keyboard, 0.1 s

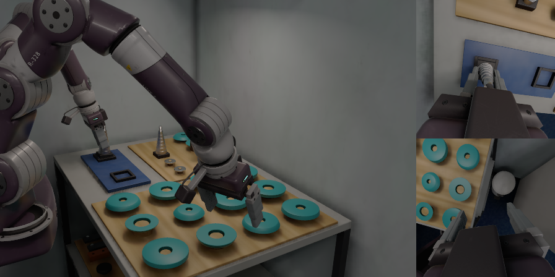R 53 403 718, 24 91 34, 82 0 -57, 94. L -369 508 1378, 25 96 11, 51 -3 -86, 33. Base. Camera 579, 0 33 94, 100 -1 0

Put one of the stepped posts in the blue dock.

L> x13
